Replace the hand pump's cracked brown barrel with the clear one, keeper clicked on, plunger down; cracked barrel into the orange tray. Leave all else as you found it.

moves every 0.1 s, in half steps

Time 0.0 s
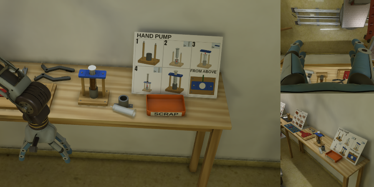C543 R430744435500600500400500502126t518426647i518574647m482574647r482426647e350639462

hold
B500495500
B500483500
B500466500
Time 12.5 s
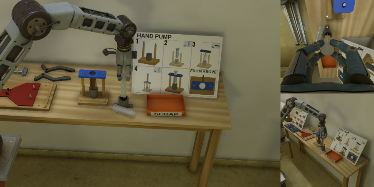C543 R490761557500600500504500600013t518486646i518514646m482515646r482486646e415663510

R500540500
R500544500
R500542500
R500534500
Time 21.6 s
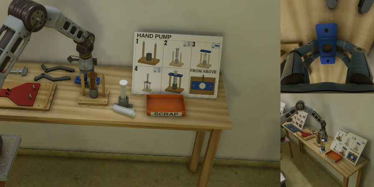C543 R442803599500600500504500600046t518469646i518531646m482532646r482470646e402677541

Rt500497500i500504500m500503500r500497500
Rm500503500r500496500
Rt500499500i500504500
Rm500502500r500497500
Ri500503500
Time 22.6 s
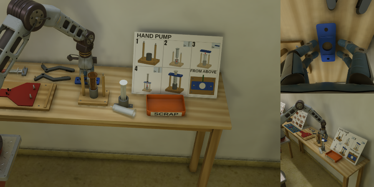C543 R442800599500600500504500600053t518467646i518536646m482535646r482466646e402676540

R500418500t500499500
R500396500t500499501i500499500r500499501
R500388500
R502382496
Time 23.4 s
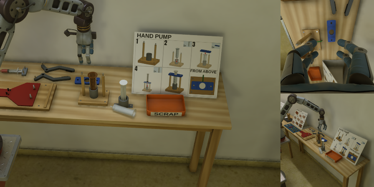C543 R445760590500600500504500600054t518466647i518535647m482535646r482465647e393657524

R523476396
R522498402
R519510419
R512524444
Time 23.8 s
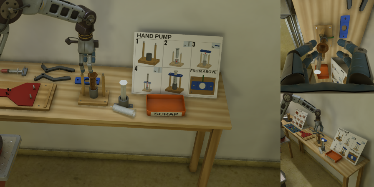C543 R449760571500600500504500600054t518465647i518535647m482535646r482465647e392651512

R507534466
R504544486
R502544493
R501540499
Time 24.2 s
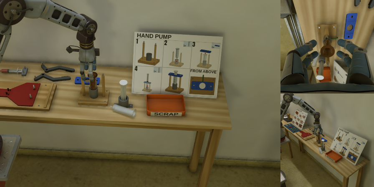C543 R449768568500600500504500600054t518465647i518535647m482535646r482465647e394652512

R500532500
R500520500
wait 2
Rt500502500i500498500m500499500r500502500
Rt500505500i500495500m500495500r500505500
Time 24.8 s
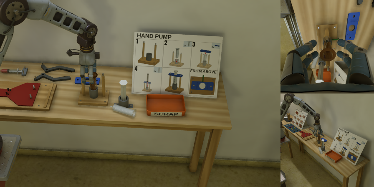C543 R449771568500600500504500600054t518465647i518535647m482535646r482465647e396653514

Rt500509500i500492500m500492500r500509500
Rt500510500i500489500m500489500r500511500
Rt500511500i500488500m500489500r500512500
Rt500505500i500495500m500494500r500505500
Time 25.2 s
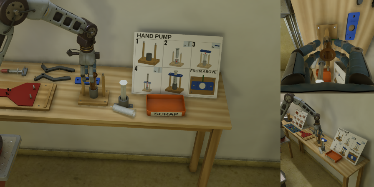C543 R449771568500600500504500600031t518477647i518524647m482525646r482476647e396653514

Rt500504500i500495500m500496500r500505500
Rt500502499i500497499r500504499
Rt500505498i500492498m500493498r500509497
Rt500508497i500489496m500488496r500513495
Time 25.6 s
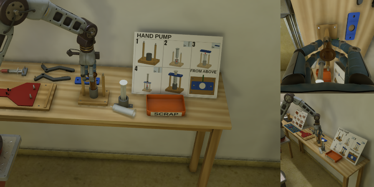C543 R449771568500600500504500600020t518482646i518518646m482523647r482479647e396653514

Rt500507497i500489496m500486495r500514495
Rm500487496
Rt500494503i500508504m500497501r500501501
Rm500496501
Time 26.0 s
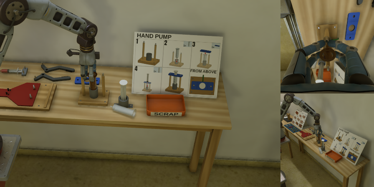C543 R449771568500600500504500600007t518487644i518510643m482522646r482480646e396653514

Ri500509503
Rm500495500
Rm500495499r500504499
Rm500494499r500505499
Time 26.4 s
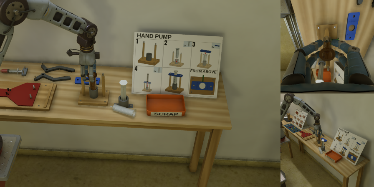C543 R449771568500600500504500600021t518481647i518519646m482521648r482478647e396653514

Rm500494498r500506498
hold
R500502500m500494498r500507498
Rm500493498r500507498
Rr500508498
hold
R500492500m500493497r500509497
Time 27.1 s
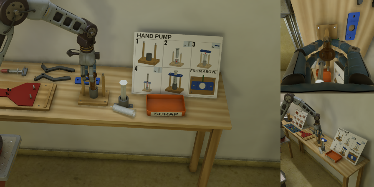C543 R449771568500600500504500600021t518481647i518519646m482521647r482478647e396653514

R500480500m500492497
R500466500r500510497
R500454500m500491497
R500436500
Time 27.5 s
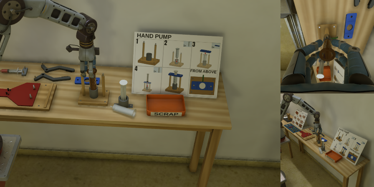C543 R449764568500600500504500600021t518481647i518519646m482521647r482479647e394651512

R500416500r500510497
R500400500m500490497r500511497
R501390501
R513392499
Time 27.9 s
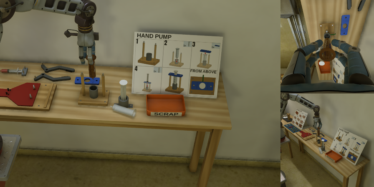C543 R450744568500600500504500600021t518481647i518519646m482521647r482479647e388647506

R534400493m500489497r500512497
R567430488
R600466480
R624496477m500488497r500512496
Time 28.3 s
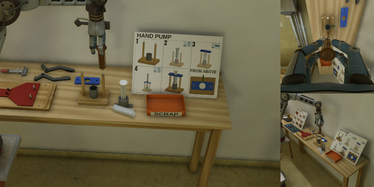C543 R465731566500600500504500600021t518481647i518519646m482521647r482479647e393648505

R630504475
R630504477m500487496r500513496
R629504476m500487496
R632506476
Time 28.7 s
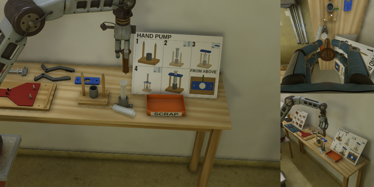C543 R491732561499600500504500600021t518481647i518519646m482521647r482480647e410659509

R629510476m500486496
R626522479499498496500
R617536481499498490500r500514495
R607552485500498482500m500485495
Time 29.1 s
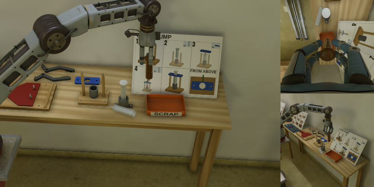C543 R516737557503600500503500600021t518481647i518519646m482521647r482480647e429678512

R595566490500496470500
R584578495501496465500
R572588497499496463500m500484495
R565588498499496463500r500515495
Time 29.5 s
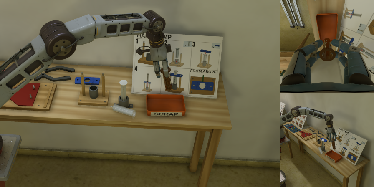C543 R533753555525597500501500600021t518481647i518519646m482521647r482480647e434684512

R558582499501494465500
R545566500500496470500
R530546500501496480500m500483494
R515526502501498489500
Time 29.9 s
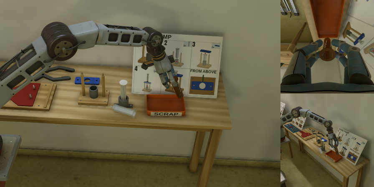C543 R542765555541591501498500600021t518481647i518519646m482521647r482480647e435686512

Rr500516494
hold
Rm500482494
hold
hold
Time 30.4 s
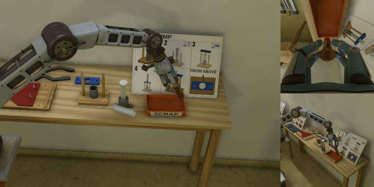C543 R543766555542591501498500600021t518481647i518519646m482520647r482480647e435686512

R499514501499500499500r500517494
R497528503500500497500m500482493
R494550505500500497500
R494560505500500494500m500481493
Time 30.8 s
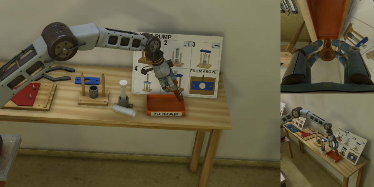C543 R542773556543590501498500600021t518481647i518519646m482520647r482480647e435687513

R496562504
R494550500500500500500r500518493
R480538499500500508500
R465532499499500517500m500481493
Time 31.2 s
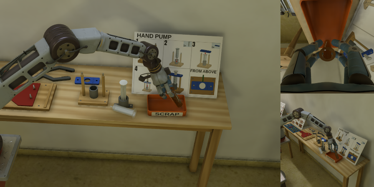C543 R539782556542591501498500600021t518481647i518519646m482520647r482480647e436689514

R455532500499500523500
R455538500500500527500m500480493r500519493
R457544501501500528500
R463546498500500530500
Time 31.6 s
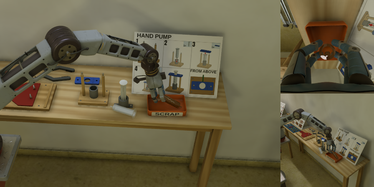C543 R530790556525597501498500600021t518481647i518519646m482520647r482480647e437691515

R470546497498500528500
R480540499500500524500
R489532499500500518500r500520493
R494524500499500514500t500498500i500502500m500482493r500518493
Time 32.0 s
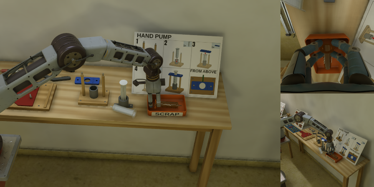C543 R526797556510599500498500600022t518481647i518519646m482516646r482483646e441699515

R497516500500500508500t500495500i500505500m500489495r500512495
Rt500492500i500508500m500494496r500507496
Rt500490500i500510500m500500498r500502497
Rm500502499r500499498
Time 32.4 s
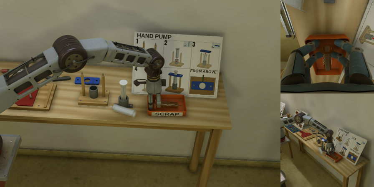C543 R526798556508600500498500600040t518471647i518528647m482517643r482480644e442701515

Rm500505500r500498499
Rm500507502r500497501
R499504501m500507502r500496502
Rm500507502r500495502
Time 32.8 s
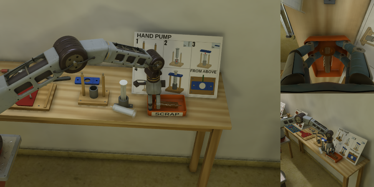C543 R525799556507600500498500600045t518469647i518531647m482525645r482476645e442702516

Rm500506502r500494502
Rm500505501r500494501
Rm500503501r500496501
hold
hold
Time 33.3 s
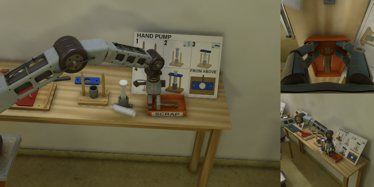C543 R525799556507600500498500600045t518469647i518531647m482531647r482470647e442702516

R500488500t500498500i500502500m500502500r500497500
R500474500
R500452500i500502500r500498500
R500438500
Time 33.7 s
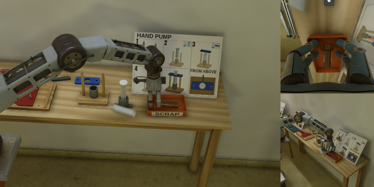C543 R525792556507600500498500600049t518467647i518532647m482533647r482467646e441700515

R500418500
R499408499
R493400495
R488406489500502500500
